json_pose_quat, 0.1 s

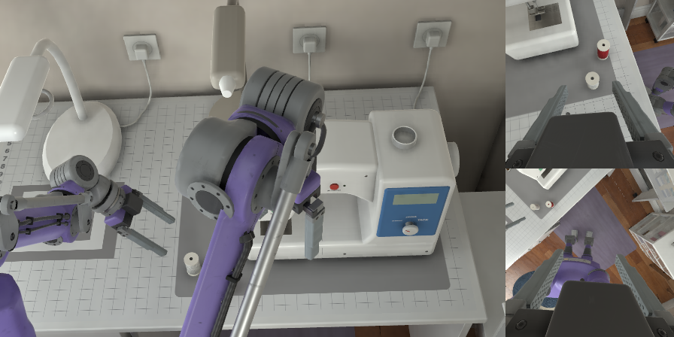R 340 -83 579, 0 0 -100, 0 -100 0, 80. L 349 285 139, 37 -49 -79, -80 -60 0, 68. Camera 18 -401 1314, 39 46 -80, 70 -71 -6
{"right": {"position": [0.340, -0.083, 0.579], "rotation": [0.001, -1.000, 0.000, -0.001], "gripper": 0.080}, "left": {"position": [0.349, 0.285, 0.139], "rotation": [0.143, 0.845, -0.424, 0.292], "gripper": 0.068}}

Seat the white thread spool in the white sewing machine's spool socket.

{"right": {"position": [0.340, -0.083, 0.578], "rotation": [0.000, -1.000, 0.000, 0.000]}, "left": {"position": [0.350, 0.282, 0.102], "rotation": [0.168, 0.826, -0.440, 0.311]}}
